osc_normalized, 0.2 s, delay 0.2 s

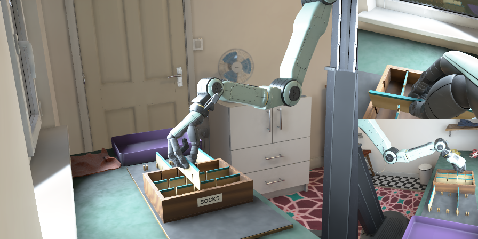R 708 174 139, -1 39 -92, 98 -18 -9, 0, tips 19 47 148, 30 63 150, 8 69 149, -14 51 67. Base. Camera 1030 1131 525, -29 -93 -23, -95 32 -7

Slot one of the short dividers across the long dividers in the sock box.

[-0.001, -0.003, -0.046, 0.013, -0.009, 0.000, 1.00, 0.000, 0.000, 0.000, 0.000, 0.000, 0.000, 0.000, 0.000, 0.000, 0.000, 0.000, 0.000, 0.000, 0.000, 0.000]
